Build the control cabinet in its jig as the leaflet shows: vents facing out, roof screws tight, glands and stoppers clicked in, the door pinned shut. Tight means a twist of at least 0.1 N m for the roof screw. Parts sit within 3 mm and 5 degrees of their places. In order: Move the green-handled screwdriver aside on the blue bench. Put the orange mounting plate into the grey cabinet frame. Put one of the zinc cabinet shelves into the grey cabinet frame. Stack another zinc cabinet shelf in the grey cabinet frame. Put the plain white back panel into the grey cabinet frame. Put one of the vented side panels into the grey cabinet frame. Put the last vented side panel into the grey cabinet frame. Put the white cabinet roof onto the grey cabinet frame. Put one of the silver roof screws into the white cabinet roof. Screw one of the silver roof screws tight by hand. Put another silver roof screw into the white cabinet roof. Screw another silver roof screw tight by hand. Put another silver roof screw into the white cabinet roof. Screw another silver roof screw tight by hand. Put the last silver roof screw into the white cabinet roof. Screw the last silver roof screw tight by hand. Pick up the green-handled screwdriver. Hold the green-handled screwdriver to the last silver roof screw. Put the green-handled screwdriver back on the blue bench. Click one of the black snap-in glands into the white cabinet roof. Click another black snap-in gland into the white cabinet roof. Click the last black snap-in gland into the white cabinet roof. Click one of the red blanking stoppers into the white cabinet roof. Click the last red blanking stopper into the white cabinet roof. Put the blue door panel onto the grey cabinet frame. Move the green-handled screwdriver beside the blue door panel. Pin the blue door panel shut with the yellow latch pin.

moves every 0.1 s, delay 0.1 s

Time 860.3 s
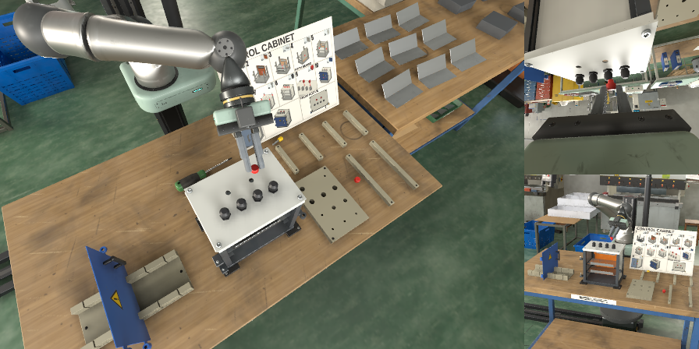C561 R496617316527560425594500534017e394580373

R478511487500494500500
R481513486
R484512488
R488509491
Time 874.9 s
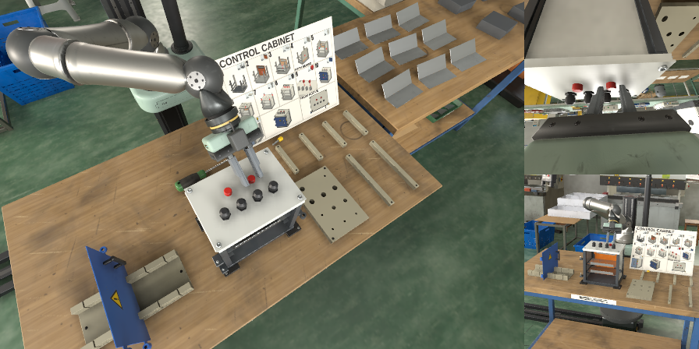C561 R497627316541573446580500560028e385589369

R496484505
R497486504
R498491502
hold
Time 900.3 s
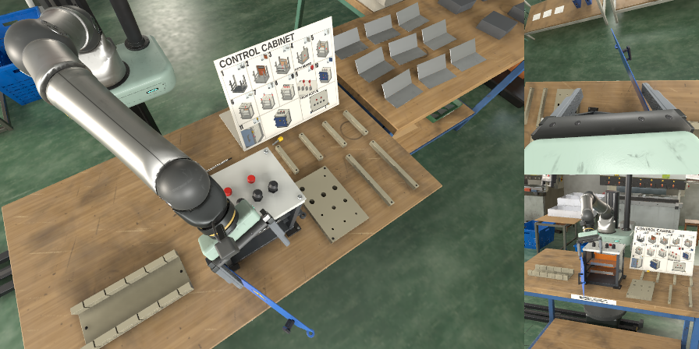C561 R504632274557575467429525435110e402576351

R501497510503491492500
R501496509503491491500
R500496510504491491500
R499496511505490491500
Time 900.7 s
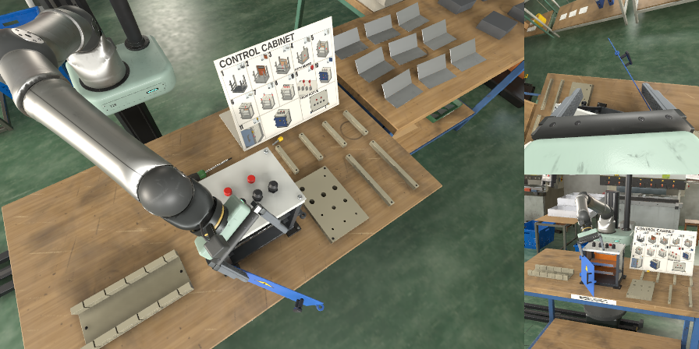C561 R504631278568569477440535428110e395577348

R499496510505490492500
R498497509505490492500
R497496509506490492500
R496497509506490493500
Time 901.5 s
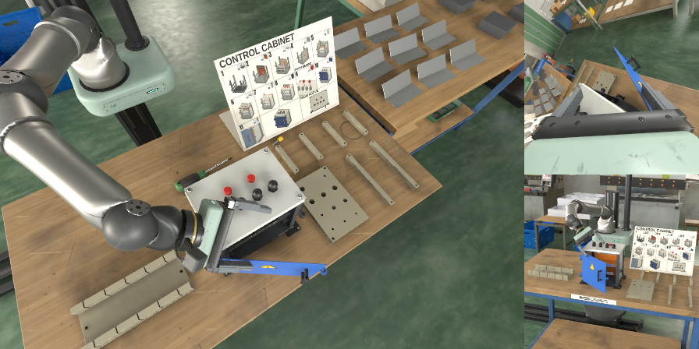C561 R501627284584553510476554419110e383593339

R496501516503488498500
R498503517504489500500
R498503517504490500500
R498505518505490500500
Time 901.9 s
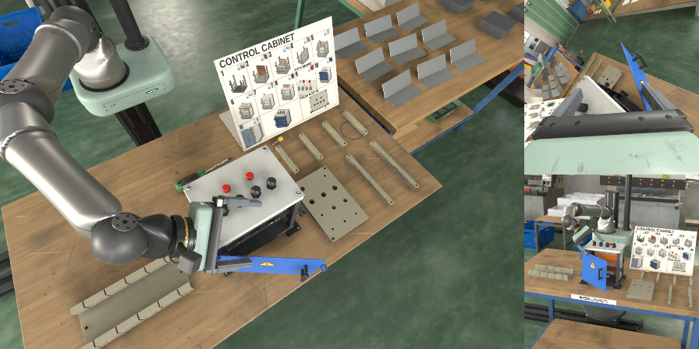C561 R499626286584550520488553416110e384597338

R498506518505490501500
R499507519505490501500
R499507520506491501500
R499508520506491502500
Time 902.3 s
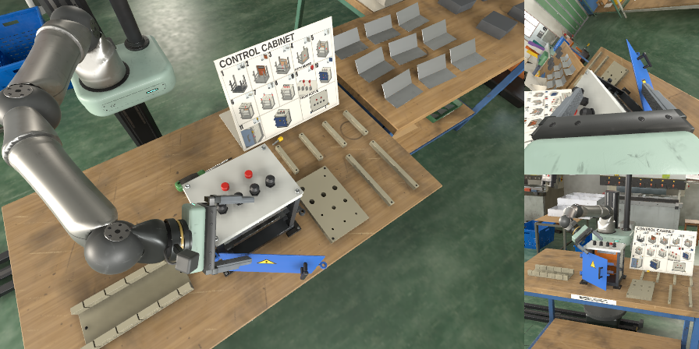C561 R497625288583548527499551414110e386599338

R500510520506491503500
R500510520506491503500
R501510520507492503500
R501509519507492503500
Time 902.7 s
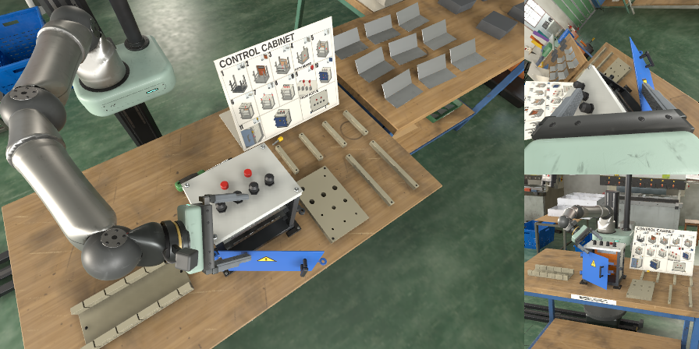C561 R495625289581548533507548413110e388601339

R501509519507492503500
R501510519507493504500
R501510520507493504500
R501510519507493504500
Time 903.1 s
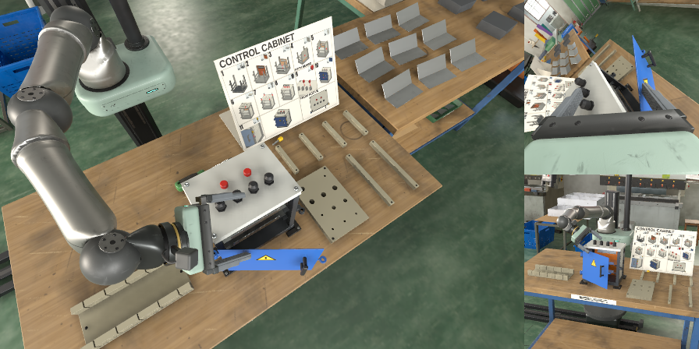C561 R494625290580548537512547413110e390601339

R501510519
hold
R502510518508496504500
R503511518
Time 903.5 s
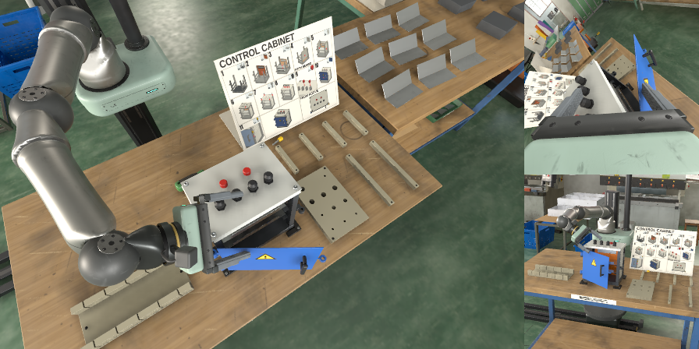C561 R493625290579548538514546412110e391601339

hold
hold
R504510517508497505500
R505510516509499505500
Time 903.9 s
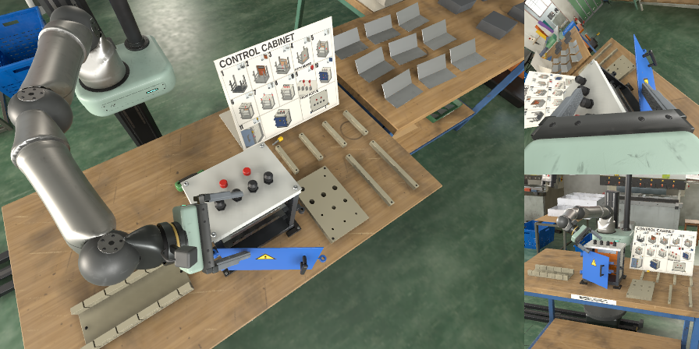C561 R494625290579549537513546412110e390601339

R506510515509501504500
R507509514509501504500
R507508514510501505500
R507508513509502505500
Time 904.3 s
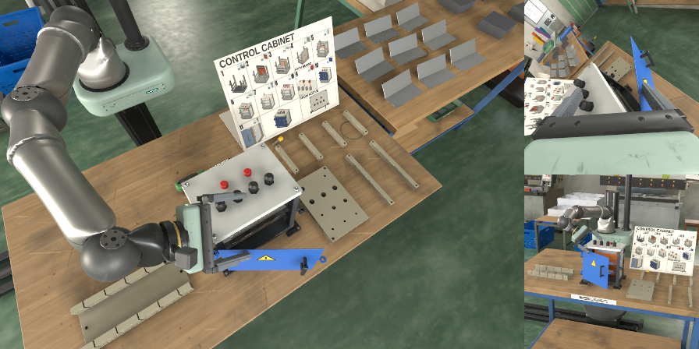C561 R495626289581548533507549413110e388600339

R507507513509502504500
R507507512509503504500
R508507511508504504500e500504499
R508506510507504504500e500503500
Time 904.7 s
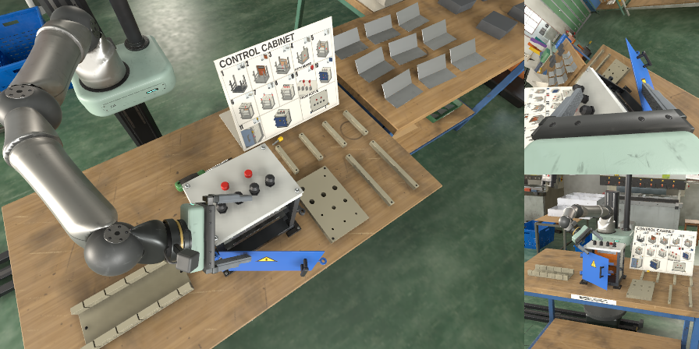C561 R496626288583549528499551414110e386599338

R508505509507503503500
R507505509507503503500
R507504508506504503500
R507503508505504502500
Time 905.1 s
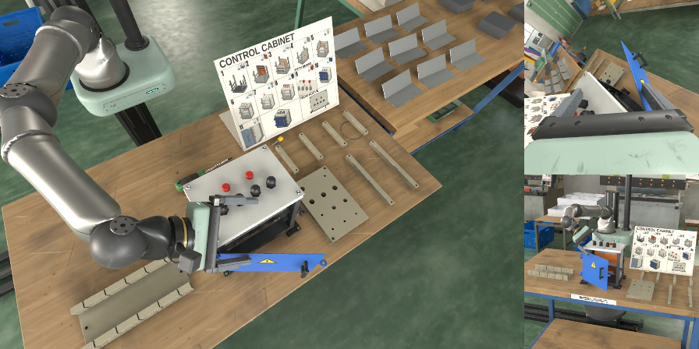C561 R498627287584550522490553416110e384599338

R507503507505503502500
R506502507504503502500
R506502506504504502500
R506501505504504502500
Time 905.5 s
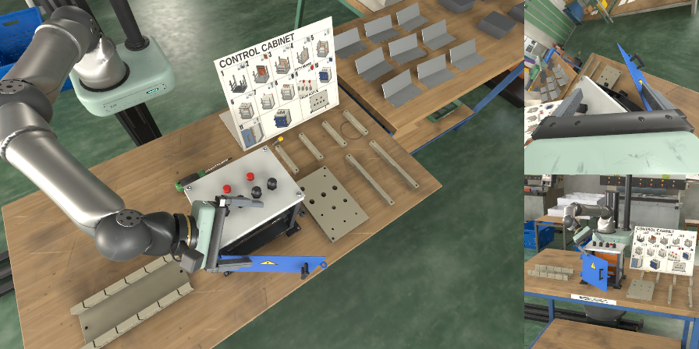C561 R500627286584552515481554418110e383596338

R506501504503504502500
R506500504502504501500
R505499504502504501500
R505499503502504502500
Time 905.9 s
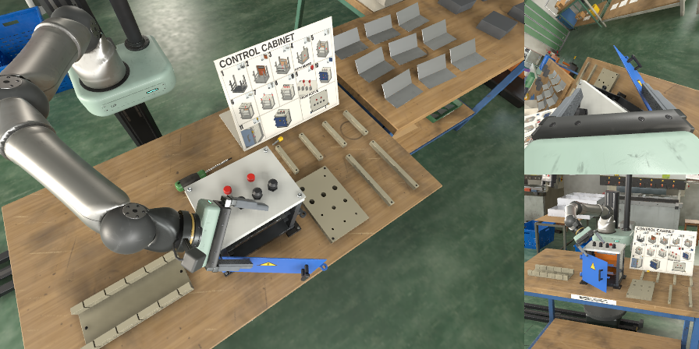C561 R501628285584553509474554420110e383594339

R505499502501503502500
R504499502501503502500
R504499502501504502500
R504499501500504502500
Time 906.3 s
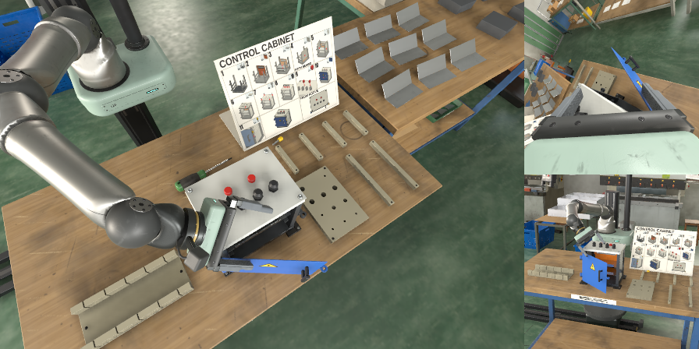C561 R502628284583556504468553422110e384591340

R503500500500504502500
R503501499499504502500
R502501498499503502500
R502501497499503502500
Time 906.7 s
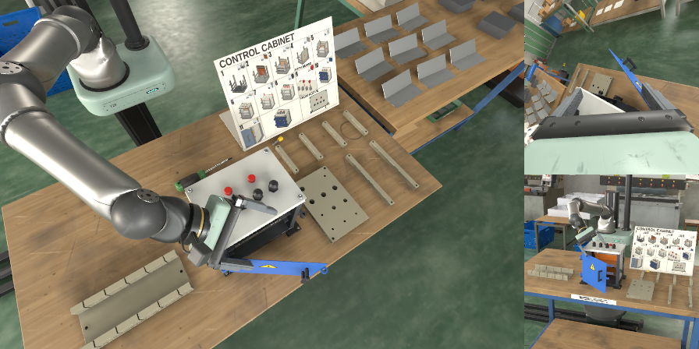C561 R503628283581559498462551423110e385588341

R502502497498503502500
R502501498498503503500
R501501497498504503500
R501501496497504503500
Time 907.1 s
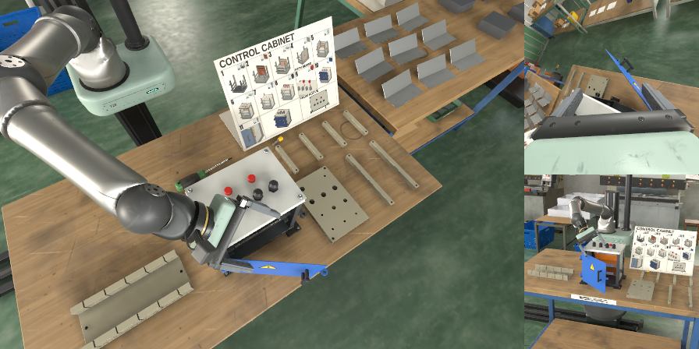C561 R504629282579561494457547423110e387586342

R501502496497504503500
R501502496498504503500
R500502496499503503500
R500500496498503502500
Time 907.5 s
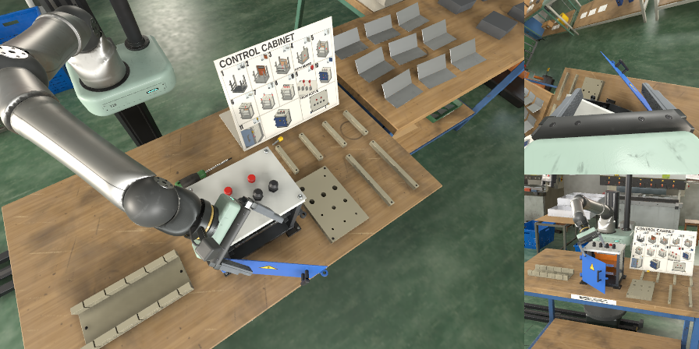C561 R504630280575564487450543425110e389583344

R500500496
R500501496499501501500
hold
hold
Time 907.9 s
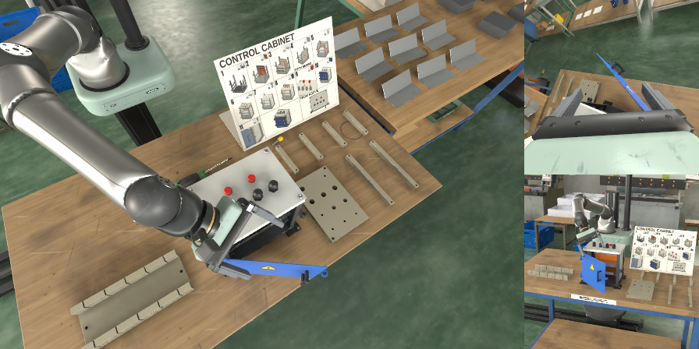C561 R504630279574566484448540425110e390582344

hold
hold
hold
R500500500
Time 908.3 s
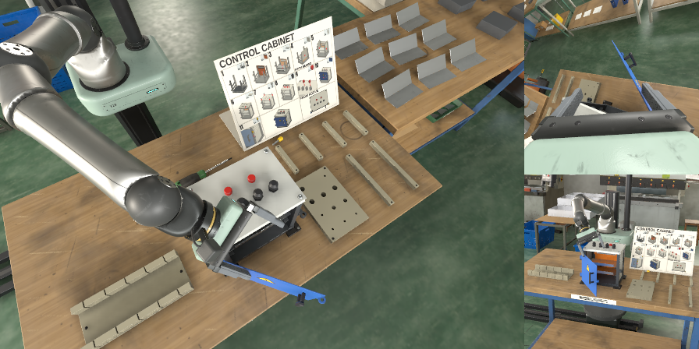C561 R504630279574566484448540425110e390582344

hold
R500497500
R500491500
R498490498497498502477
R494494494492494505500
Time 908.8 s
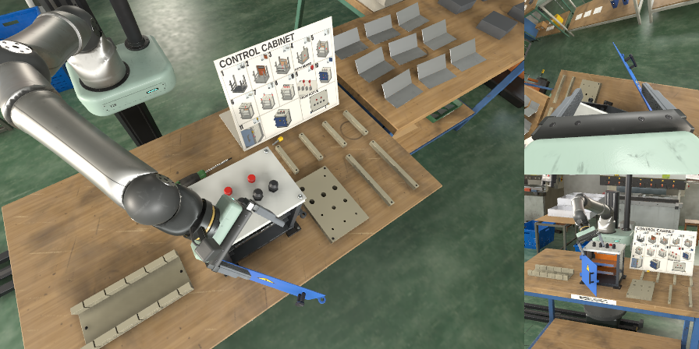C561 R504627278573566484448538424095e391581345

R492500490488490507466
R491505488487488509500
R490508488487488509474
R490509489486488509500
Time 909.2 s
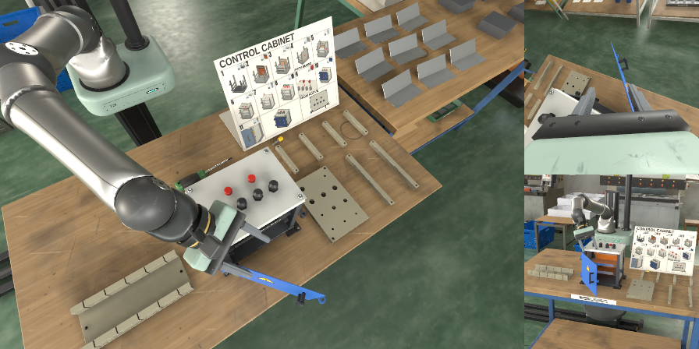C561 R500629274567572482459517410035e393583345

R493510490488489507489
R497513492491492505500
R500515494495496503500
R502513496498499502500
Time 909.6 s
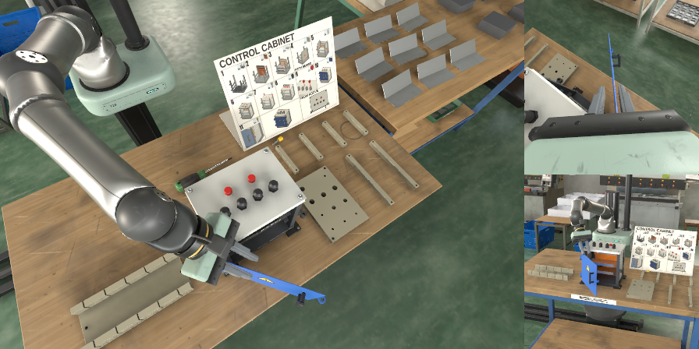C561 R498633270564575481469501405024e395585344

R503510498499500501500
hold
hold
hold
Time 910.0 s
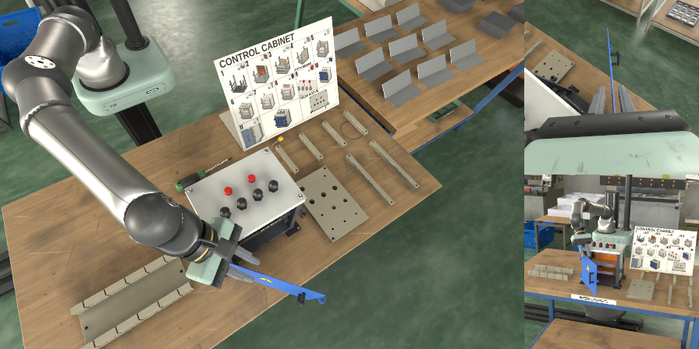C561 R499637270563575480470500405024e397588344

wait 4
R501503500
R501507499
R501508499
R501506499500499499500
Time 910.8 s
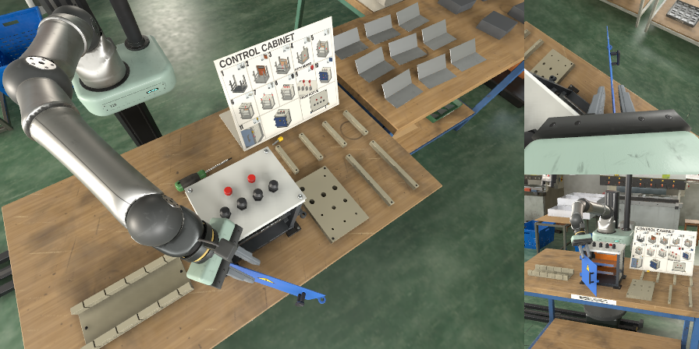C561 R499639269563575480470500405024e397589344

R501503500
hold
hold
R500501500500500500476
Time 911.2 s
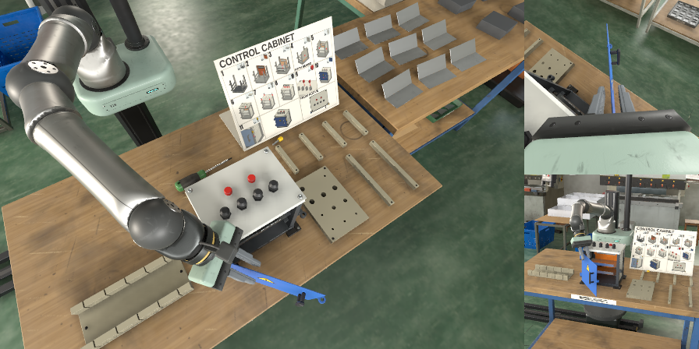C561 R499640269564575480471500404024e397590343

hold
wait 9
R500500500500500499500
R500499500
R500499500500500498500
